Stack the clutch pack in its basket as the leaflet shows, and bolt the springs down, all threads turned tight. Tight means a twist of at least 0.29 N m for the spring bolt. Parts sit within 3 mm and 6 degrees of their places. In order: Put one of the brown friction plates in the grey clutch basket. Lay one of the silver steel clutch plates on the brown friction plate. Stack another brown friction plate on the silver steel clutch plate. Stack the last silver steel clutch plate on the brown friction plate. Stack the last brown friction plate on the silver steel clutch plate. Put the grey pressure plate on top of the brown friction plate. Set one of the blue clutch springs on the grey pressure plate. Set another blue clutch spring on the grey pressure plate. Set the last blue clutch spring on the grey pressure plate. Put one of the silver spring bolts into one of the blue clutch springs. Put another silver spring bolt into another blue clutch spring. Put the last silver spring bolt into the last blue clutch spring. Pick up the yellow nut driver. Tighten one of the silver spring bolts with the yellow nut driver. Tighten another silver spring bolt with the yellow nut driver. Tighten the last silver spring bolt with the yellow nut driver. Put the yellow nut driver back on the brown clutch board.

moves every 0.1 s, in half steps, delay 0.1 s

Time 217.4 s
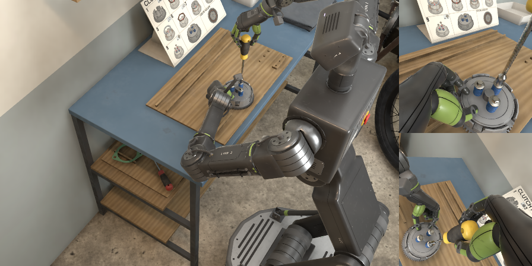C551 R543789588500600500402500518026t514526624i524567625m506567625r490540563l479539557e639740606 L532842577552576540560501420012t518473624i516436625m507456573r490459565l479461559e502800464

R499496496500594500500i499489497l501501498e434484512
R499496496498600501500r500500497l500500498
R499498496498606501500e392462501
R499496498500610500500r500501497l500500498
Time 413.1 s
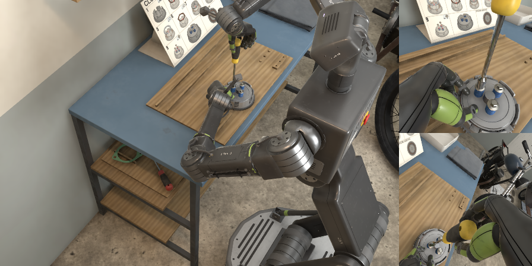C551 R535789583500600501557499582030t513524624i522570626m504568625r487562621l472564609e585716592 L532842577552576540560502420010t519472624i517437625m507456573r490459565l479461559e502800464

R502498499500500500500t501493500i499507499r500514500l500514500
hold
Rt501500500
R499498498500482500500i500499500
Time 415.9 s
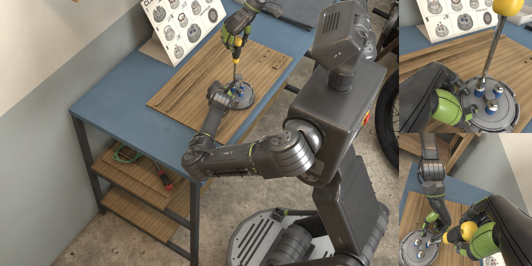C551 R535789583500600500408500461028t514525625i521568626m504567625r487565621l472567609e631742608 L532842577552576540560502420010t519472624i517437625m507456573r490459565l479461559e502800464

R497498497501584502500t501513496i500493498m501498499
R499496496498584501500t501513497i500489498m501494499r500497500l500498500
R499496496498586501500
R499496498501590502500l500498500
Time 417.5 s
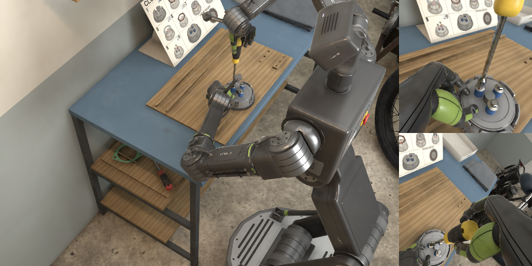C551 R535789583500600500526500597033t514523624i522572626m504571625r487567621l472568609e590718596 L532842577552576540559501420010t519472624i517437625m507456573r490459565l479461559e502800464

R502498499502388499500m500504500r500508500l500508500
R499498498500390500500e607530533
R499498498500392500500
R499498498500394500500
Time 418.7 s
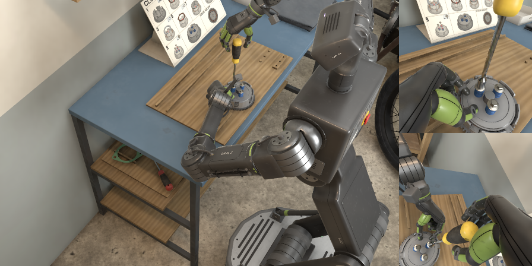C551 R535789583500600500407500463049t515515624i521579626m504579625r487579622l472580609e629739608 L532842577552576540560501420010t519472624i517437625m507456573r490459565l479461559e502800464

R499500498502406499500
R499500498500402500500t500504501i500496500m500496500r500496500l500496500
R499498496500464500500t500512501i500488500m500488500r500488500l500488500
R499498498500550500500t500512500i500487500m500488500r500488500l500488500
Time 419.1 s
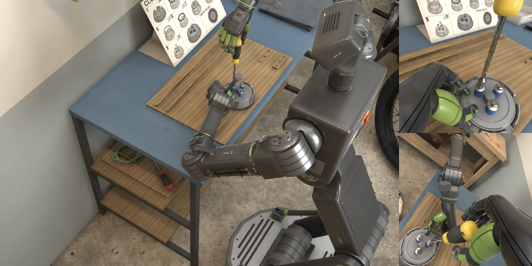C551 R535789583500600500448500414044t515517624i521576626m504576626r487576622l472578609e619744609 L532842577552576540560501420010t519472624i517437625m507456573r490459565l479461559e502800464

R504496499501590502500t500512500i500488500m500488500r501489500l500489500
R505496496499590503500t500503499i500498499m500500499r501495500l500496500
R501498496499586503500t501509497i499496498m500501499
R497498497501584502500t503515495i499494497m500500498
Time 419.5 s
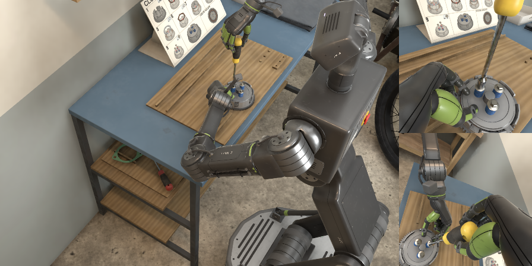C551 R536789583500600500409500459027t514525625i521568626m504567625r488564622l472566609e631743608 L532842577552576540560502420010t519472624i517437625m507456573r490459565l479461559e502800464

R497496497500582500500i499492498m500496499
R499496498498584501500t502513497i500490498m500494499r500498500l500498500
R499496498499588503500m500493498
R499496498501592502500t501513497i499489497
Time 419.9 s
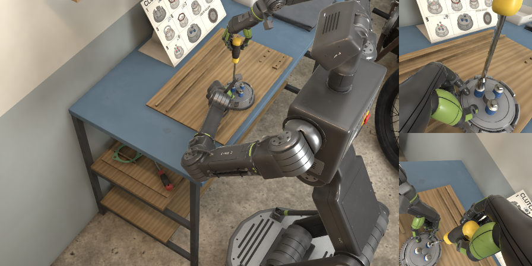C551 R535789583500600500402500520024t515528624i521567625m504567625r488563622l472565609e629741608 L532842577552576540560501420010t519472624i517437625m507456573r490459565l479461559e502800464

R497496497500598500500t502515496r500499500l500498500
R497498499500606500500e398468493
R499498498500610500500
R499498498500614500500e386468476
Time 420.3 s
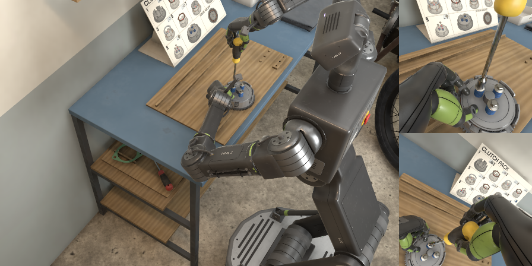C551 R535789583499600500442500581024t515528624i521567625m504566625r488561622l472563609e609736607 L532842577552576540560501420010t519472624i517437625m507456573r490459565l479461559e502800464

R499498498500614500500e392448461
R501498497499610498500t501512497i500492498m501496499e405424446
R501498497499610498500t500504500i500497500m500499500e419416437
R501498497499604498500t500499500i500501500m500501500r500501500l500501500e434426436
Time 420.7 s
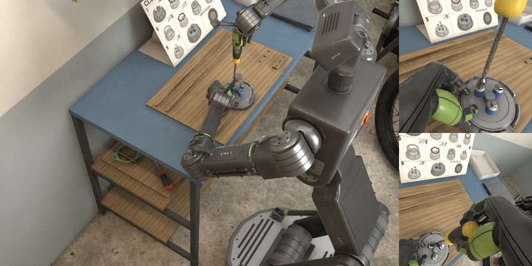C551 R535789583499600500521500598024t515528624i521567625m504567625r488561622l472563609e589722597 L532842577552576540560501420010t519472624i517437625m507456573r490459565l479461559e502800464

R502498499499568498500t500497500i500503500m500503500r500504500l500504500e460454457
R502498499t501495500i500505500m500505500r500506500l500506500
R502498499500504500500t501488500i500512500m500511500r500516500l500513501
Rt500491500i500509500m500509500l500513500
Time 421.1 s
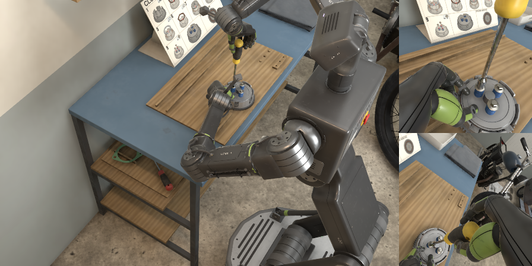C551 R535789583500600500558500582033t515523624i521571626m504571625r488566622l472568609e584716591 L532842577552576540560502420010t519472624i517437625m507456573r490459565l479461559e502800464

Rt500494500i500505500l501511499
hold
hold
hold
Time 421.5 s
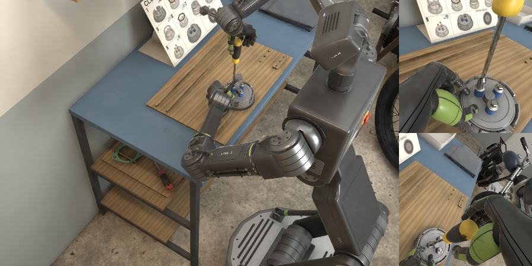C551 R535789583500600500558500582048t515515624i521579626m504579625r488578622l473581609e584716591 L532842577552576540560502420010t519472624i517437625m507456573r490459565l479461559e502800464

R502498499500454500500
R502498499500408500500
R502498499502390499500e572496530
R502498499502388499500
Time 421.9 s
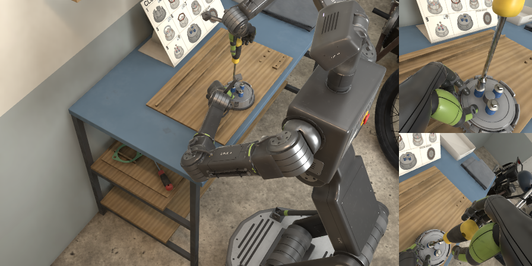C551 R535789583500600500518500598048t515515624i521578626m504579625r488579622l473581609e594715595 L532842577552576540560502420010t519472624i517437625m507456573r490459565l479461559e502800464

R502498499502390499500e597516536
R502498499500390500500
R501498497499392498500
R502498499500396500500e603544522
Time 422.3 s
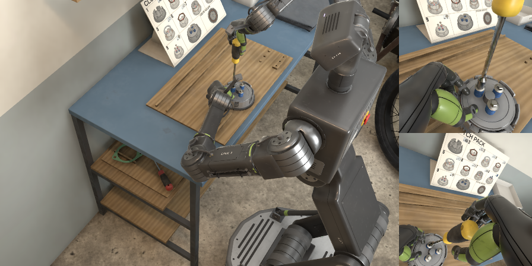C551 R535789583500600500439500580048t515515624i521578626m504579625r488579622l473581609e616721603 L532842577552576540560502420010t519472624i517437625m507456573r490459565l479461559e502800464

R500498500500404500500
R499498498500414500500
R497498499500422500500
R498498501500424500500
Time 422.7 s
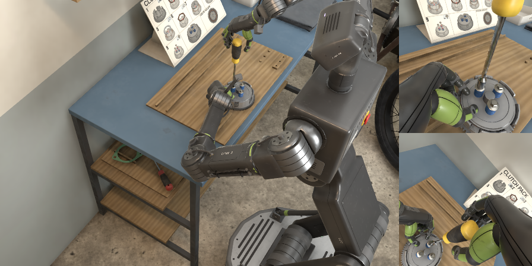C551 R535789583501600501402500522048t515515624i521578626m504579625r488579622l473581609e630729605 L532842577552576540560501420010t519472624i517437625m507456573r490459565l479461559e502800464

R500498500500426500500e518538509
R500498500500426500500e502548512
R500498500500422500500e483552512
R499498498500416500500e466548512
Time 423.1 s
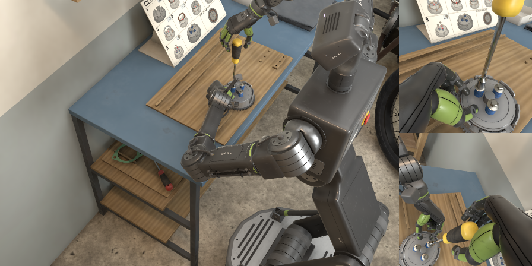C551 R535789583500600501403500474048t515515624i521578626m504579625r488579622l473581609e631735607 L532842577552576540560501420010t519472624i517437625m507456573r490459565l479461559e502800464

R499500498500408500500e446542510
R499500498500398500500
R499500498500440500500t500513500i500487500m500488500r500488500l500487500
R499498498500528500500
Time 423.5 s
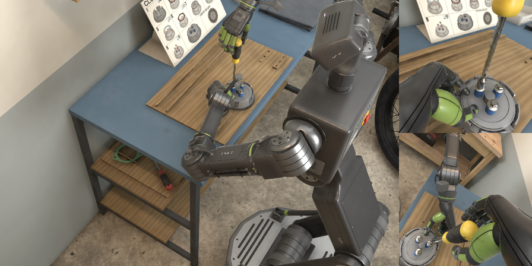C551 R535789583499600500447500415048t515515624i521578626m504578625r488578622l473581609e619744609 L532842577552576540560501420010t519472624i517437624m507456573r490459565l479461559e502800464

R504496499502584499500t500512500i500486500m500488500r500488500l500487500e560486496
R505496496501592502500t500504500l500495500
R501498496499586503500t501498500i500499499m500495500r500496500l500496500e542484494
R497498497499586503500t502507498i499495498m500500499r500495500l500495500
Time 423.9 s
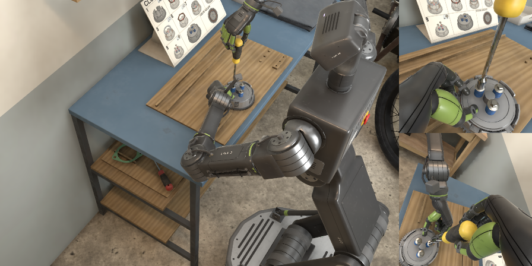C551 R535789583500600501415501448025t514525625i521566627m504565625r488565622l473566609e628742608 L532842577552576540560501420010t519472624i517437625m507456573r490459565l479461559e502800464

R497498497500584500500t502515496i499492498m500500499
R499498496500582500500t503521494i499489497m501498498
R499498498501584502500t502518495e478472499
R499498498499586503500i500487497m500495499r500499500
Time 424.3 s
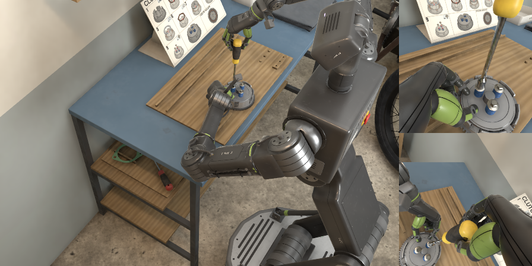C551 R535789583500600501400500508024t514527624i521566626m504566625r488560622l472561609e631739608 L532842577552576540560501420010t519472624i517437625m507456573r490459565l479461559e502800464

R499498498498592501500
R499498498500604500500e406460492
R499498498500610500500
R499498496500612500500e383464474
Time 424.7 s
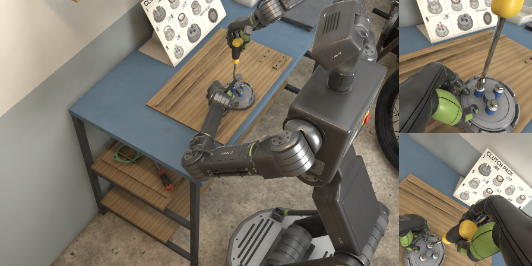C551 R535789583499600500436499577023t513527624i522566626m504565625r488559622l473561609e612730606 L532842577552576540560501420010t519472624i517437625m507456573r490459565l479461559e502800464

R499498496499610498500e387470467
R501498497499612498500t504516496i499488496e397452453
R501500497499612498500t502508498i499494498m500498499e410438442
R501498497499612498500t500499500i500501500m500501500e425458448
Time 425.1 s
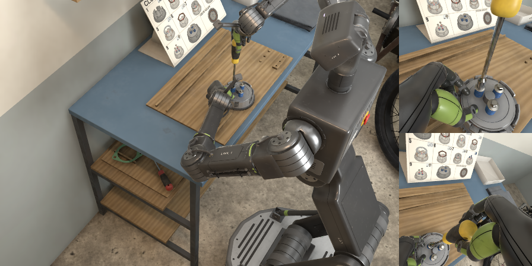C551 R535789583499600501513499599023t514527624i522565626m504565625r488559622l473561609e591720597 L532842577552576540560501420010t519472624i517437624m507456573r490459565l479461559e502800464

R501498497499556498500t500498500i500503500m500503500r500503500l500503500
R501498497499468498500t500496500i500504500m500505500r500505500l500505500
R502498499500408500500t501489500i500513499m500511500r500514500l498517500
R504498499500390500500m500510500l499516500
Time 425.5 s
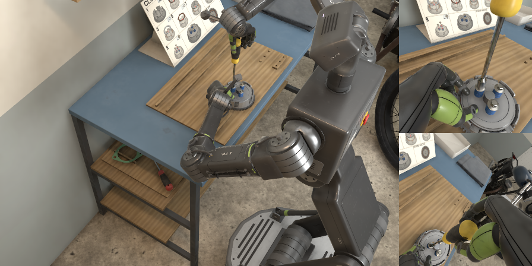C551 R535789583500600501535499594029t513524624i522569626m504568625r488562622l472564609e588718595 L532842577552576540559501420010t519472624i517437625m507456573r490459565l479461559e502800464

R504498499499388498500t501493500i499507499r500510500l501512500e593514536
R501498497501388497500t501498500r500508500
R499498498502392499500l501502500
R499498498500392500500e610546526
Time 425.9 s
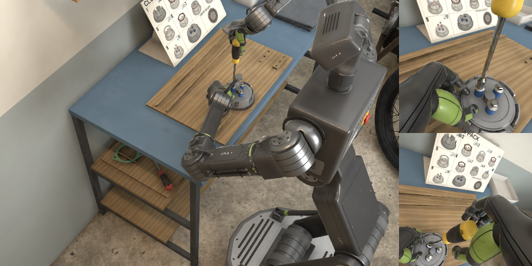C551 R535789583501600501446500584049t515515624i521579625m504578625r488577622l473580609e613724604 L532842577552576540560502420010t519472624i517437625m507456573r490459565l479461559e502800464

R500498500500398500500
R502498499500410500500
R500500500500416500500e554528503
R497498499498420501500
